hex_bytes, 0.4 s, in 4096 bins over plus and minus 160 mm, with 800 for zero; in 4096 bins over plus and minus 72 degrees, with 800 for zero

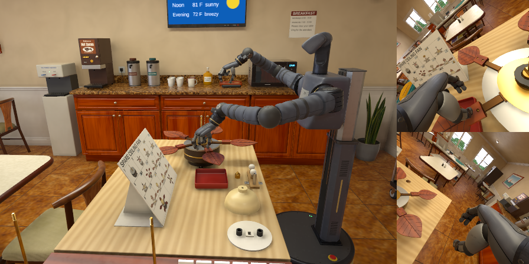R 182 259 1846, -18 98 1, -98 -18 7, 44, tips 15 17 124, 24 76 126, 6 77 126, -10 41 66, -22 39 60. L 16 530 1339, 0 100 0, 97 0 25, 44, tips 16 -18 125, 23 -76 125, 6 -77 125, -10 -40 66, -22 -39 59. Base. Camera 1437, 0 32 95, 100 1 0

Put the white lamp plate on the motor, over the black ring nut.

80080080080080080089F80080080080080080080080080080080080080080080061969778D7FE83282713E7F593E7FD8016BF8018006C0801800800800800800800800800800
